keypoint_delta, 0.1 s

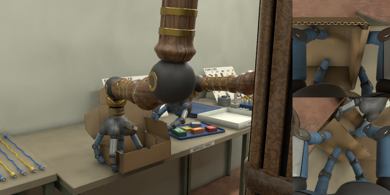R 64 323 1154, -63 57 -52, -63 1 77, 57, tips 0 -47 179, 60 0 179, 0 30 178, -12 0 179. L -110 422 1022, 1 100 1, -9 1 -100, 104, tips 0 61 179, 59 1 178, 0 -62 179, -61 0 179. Base. Camera 442, 0 17 99, 100 0 0

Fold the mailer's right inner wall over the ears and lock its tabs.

R494506495500504501500508512t500499499i500500501m500500500r500500500 L503515501494495506490504476t500495499i503498502m498501502r505498499 B500500500
